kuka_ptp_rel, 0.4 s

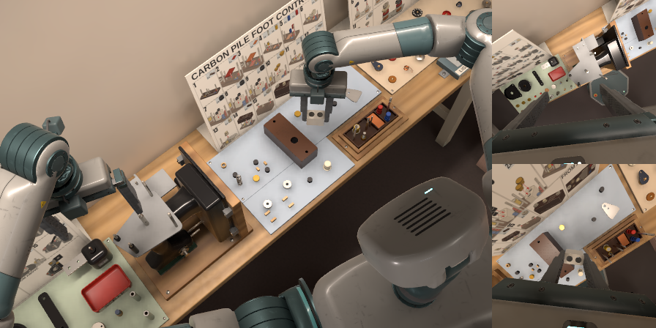R joints 90 25 -89 104 -90 91 -76, 575 -67 106, 0 0 -100, -43 -90 0, 45. L joints 163 73 -122 116 -55 115 -135, 361 451 400, 0 0 -100, 0 -100 0, 128. Torso joints 612. Base. Camera -54 238 1260, 44 -7 -90, -33 -94 -9

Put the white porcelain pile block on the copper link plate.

R: PTP_REL {A1 -0.44, A2 13.11, A3 0.36, A4 6.42, A5 -0.28, A6 -0.13, A7 18.13}
R: GRIP(34.6)
L: PTP_REL {A1 -0.04, A2 0.14, A3 -0.04, A4 0.02, A5 -0.12, A6 0.00, A7 -0.09}
